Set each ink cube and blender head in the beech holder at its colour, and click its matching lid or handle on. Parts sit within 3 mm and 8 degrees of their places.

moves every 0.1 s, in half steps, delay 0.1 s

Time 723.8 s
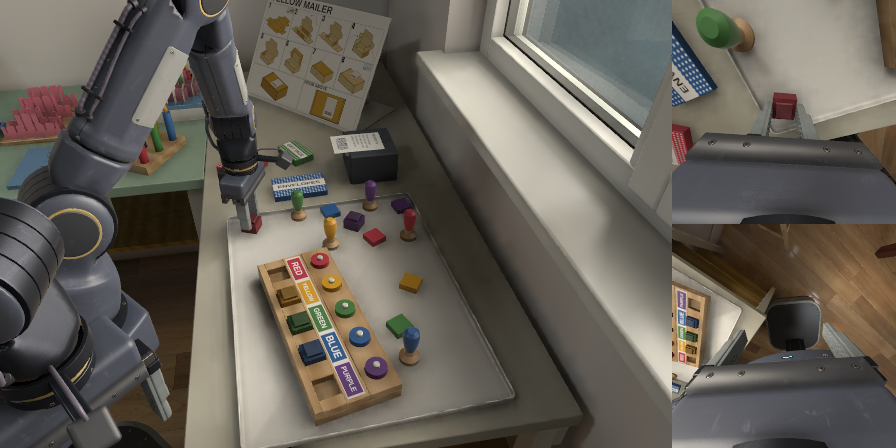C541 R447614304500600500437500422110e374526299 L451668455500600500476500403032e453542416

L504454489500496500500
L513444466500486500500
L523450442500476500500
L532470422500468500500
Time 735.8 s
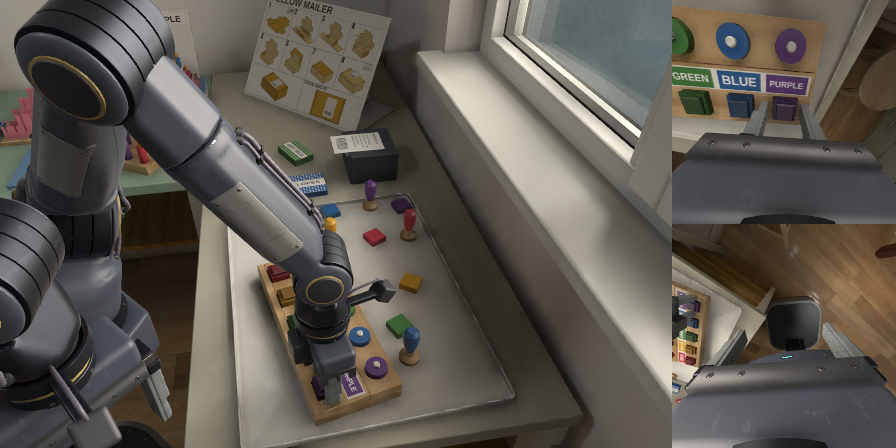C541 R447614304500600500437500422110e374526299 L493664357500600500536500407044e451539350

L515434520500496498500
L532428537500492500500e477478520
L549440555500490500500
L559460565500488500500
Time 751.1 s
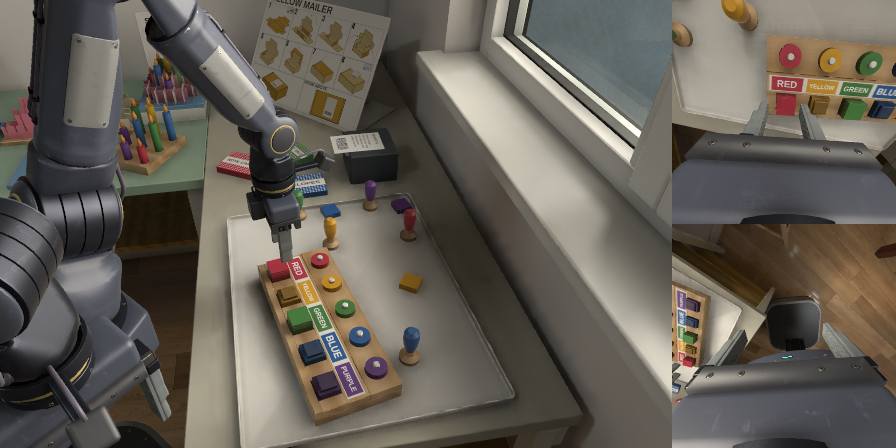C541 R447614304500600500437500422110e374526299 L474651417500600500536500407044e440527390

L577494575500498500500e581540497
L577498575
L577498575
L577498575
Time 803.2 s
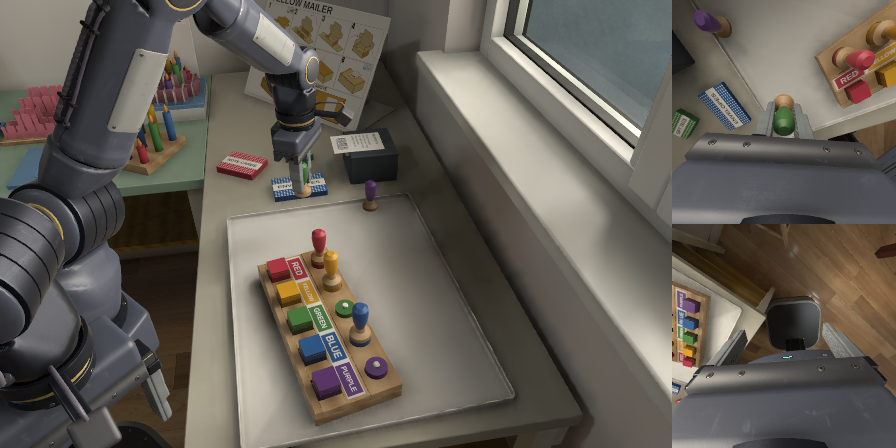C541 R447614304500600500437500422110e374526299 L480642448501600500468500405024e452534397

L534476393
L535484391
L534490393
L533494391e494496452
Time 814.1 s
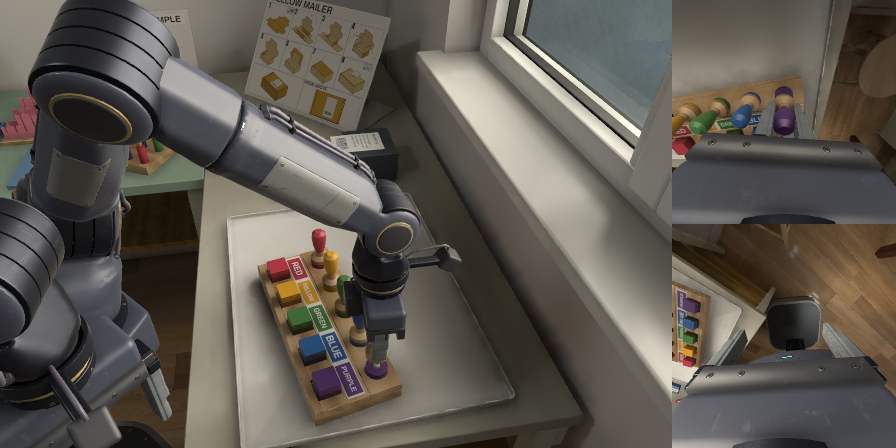C541 R447614304500600500437500422110e374526299 L511653363500600500511500401024e454543346

hold
hold
hold
L498502500
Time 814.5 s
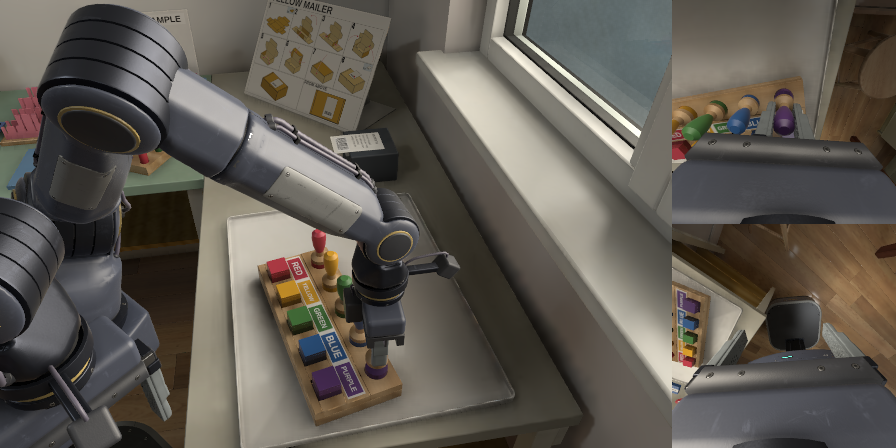C541 R447614304500600500437500422110e374526299 L511655363500600500511500401024e455544345

L498508500
L498512500
L498512500
L498512500
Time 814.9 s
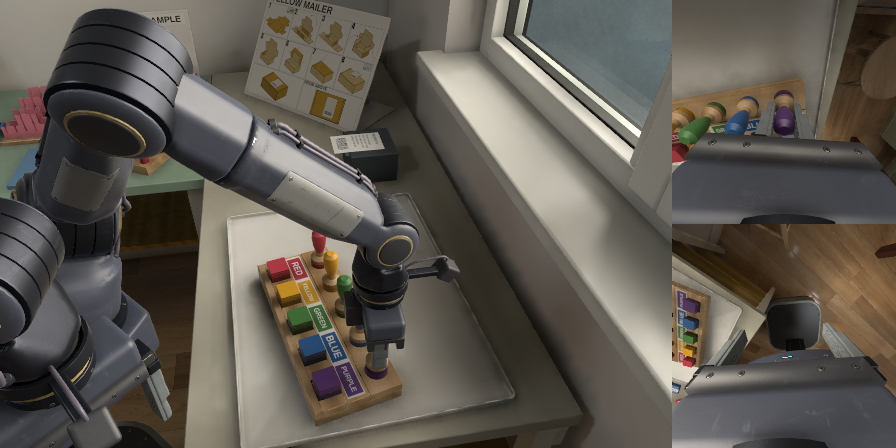C541 R447614304500600500437500422110e374526299 L511657364500600500511500401024e456545345

L498512498
L498514498
L498518500
L498522500
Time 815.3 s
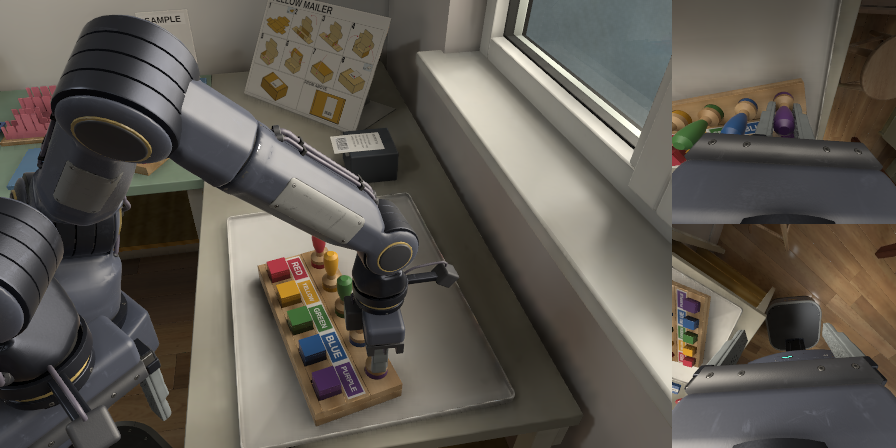C541 R446614304500600500437500422110e374525299 L511659363500600500511500401024e457546345

L498528500
L498530500
hold
hold
L496514501
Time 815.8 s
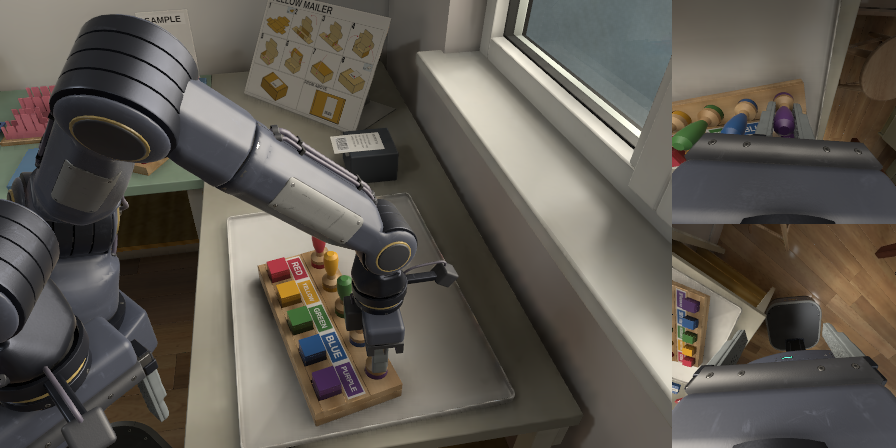C541 R446614304500600500437500422110e375525299 L511659363501600500511500401024e458546345

L496500501500500502512
L496498501
hold
hold
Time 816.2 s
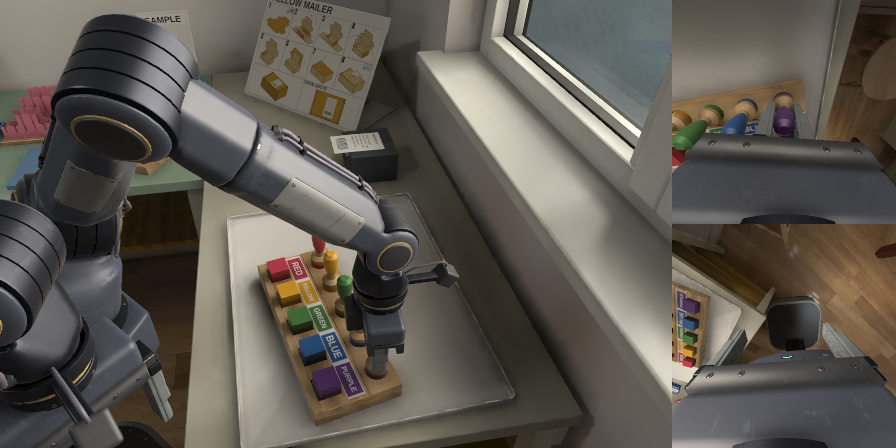C541 R447614304500600500437500422110e374526299 L511659363500600500511500401024e457546345

hold
hold
L498492500
L498472500
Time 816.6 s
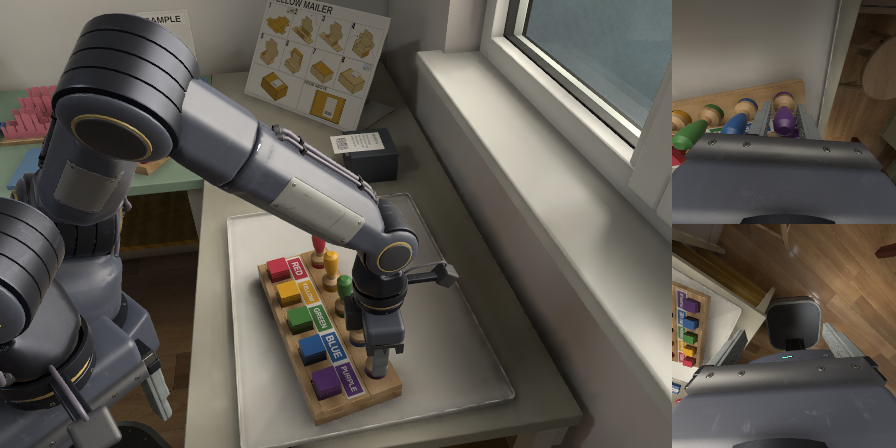C541 R447614304500600500437500422110e374526299 L511659363500600500511500401036e457546345

L498448500500500500534
L498420498e460468504
L494400501e449462508
L482392501
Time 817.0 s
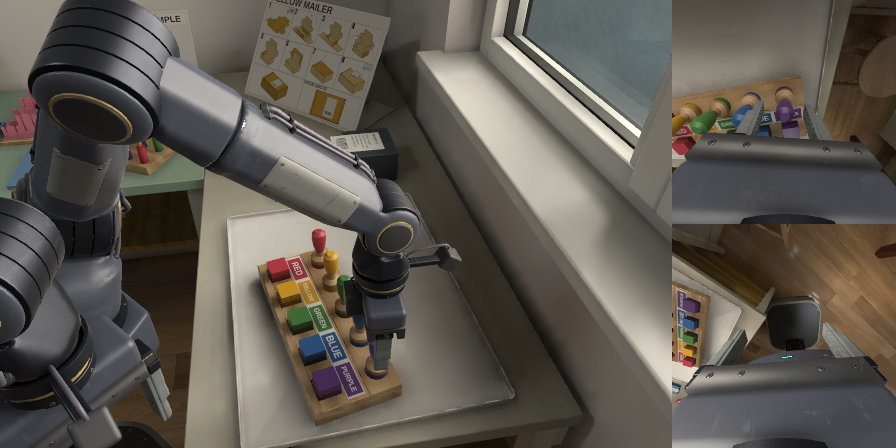C541 R447614304500600500437500422110e374525299 L511649364500600500511500401065e452541347

L466400505
L447422509
L435448512
L441474509
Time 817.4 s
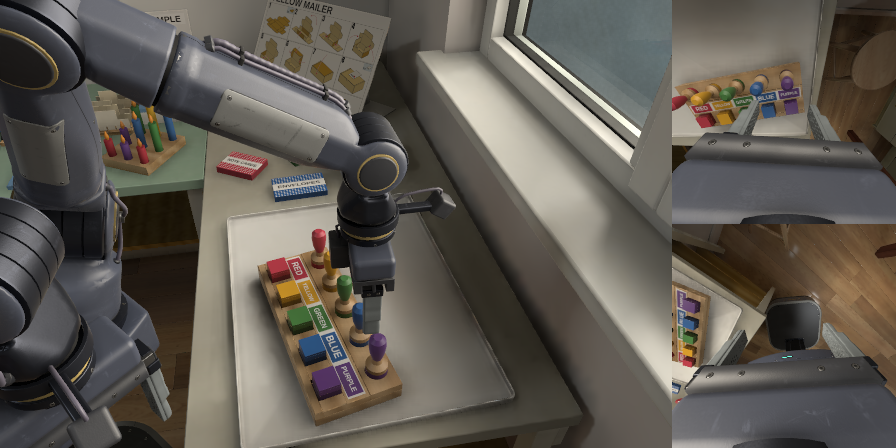C541 R447614304500600500437500422110e374526299 L505630364501600500511500401070e438532351

L461490506
L478498503
hold
hold
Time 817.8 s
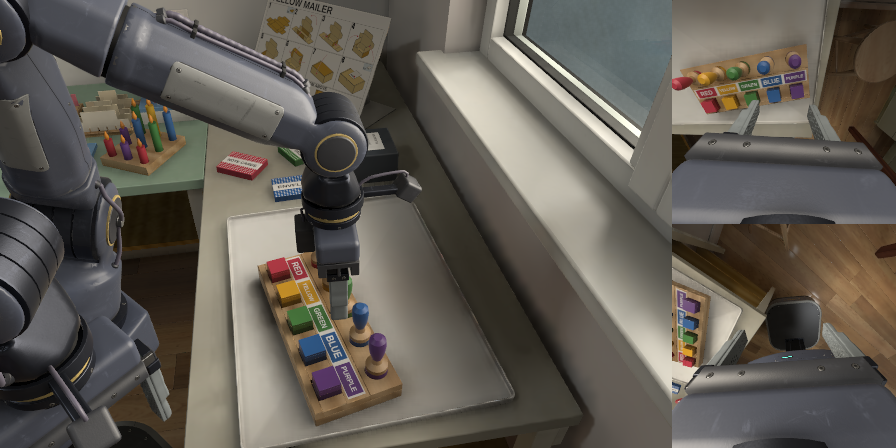C541 R447614304500600500437500422110e374526299 L496627366500600500511500401070e430528355

hold
hold
hold
hold
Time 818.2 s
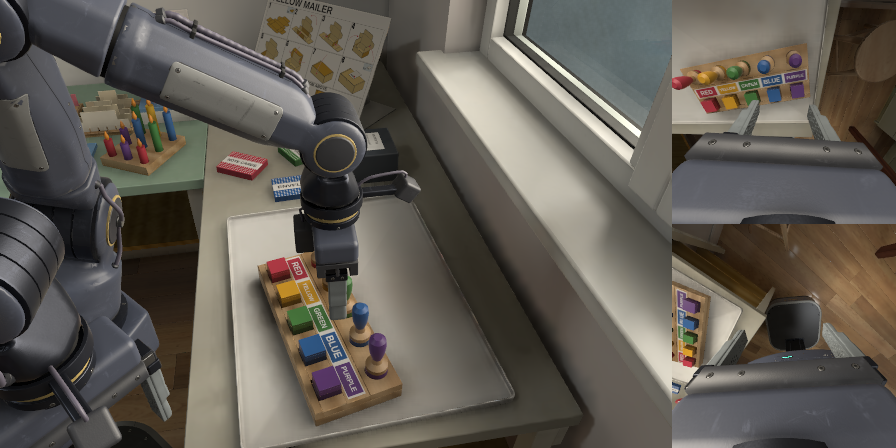C541 R447614304500600500437500422110e374526299 L496627366500600500511500401070e430528355

hold
hold
hold
hold
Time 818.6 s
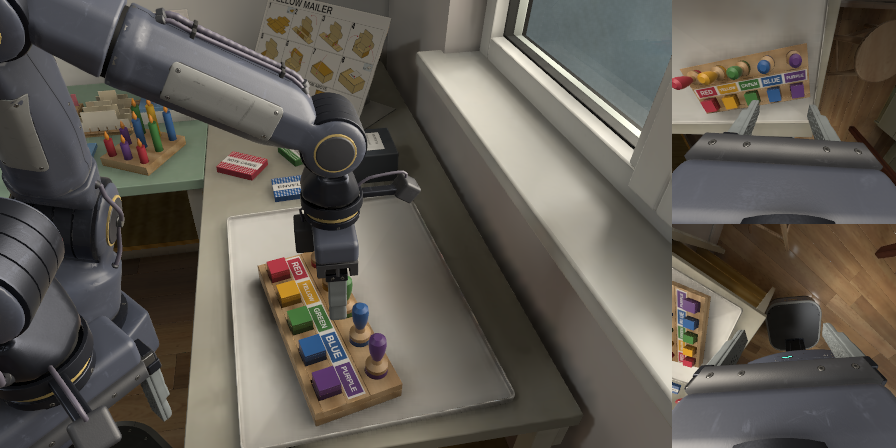C541 R447614304500600500437500422110e374526299 L496627366500600500511500401070e430528355

done
